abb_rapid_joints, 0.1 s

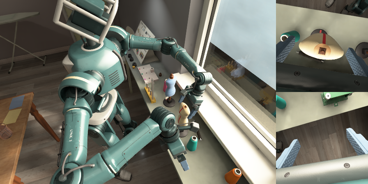R joints 88 72 -81 121 -105 86 22, 446 -319 334, 33 -7 -94, 42 -88 22, 100. L joints 83 9 -91 65 -77 88 -101, 480 -8 235, -28 -13 -95, -40 92 -1, 110. Torso joints 484. Base. Camera 391 -597 941, -20 68 -71, 98 20 -8
T_ROB_R: MoveAbsJ [87.5,71.6,-81.2,120.9,-105.0,86.3,22.0], vmax, fine, tool0;
T_ROB_R: g_MoveTo 99.7;
T_ROB_L: MoveAbsJ [83.0,9.1,-91.3,65.4,-77.5,87.6,-100.9], vmax, fine, tool0;
T_ROB_L: g_MoveTo 110.0;
Set_torso [484.4];
Set_base [0.0,0.0,0.0];

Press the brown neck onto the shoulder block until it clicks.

T_ROB_R: MoveAbsJ [87.5,71.6,-81.2,121.0,-105.0,86.3,22.0], vmax, fine, tool0;
T_ROB_L: MoveAbsJ [85.6,9.7,-90.2,67.0,-76.2,89.9,-98.8], vmax, fine, tool0;
T_ROB_L: g_MoveTo 107.0;
Set_base [-0.2,0.0,0.0];
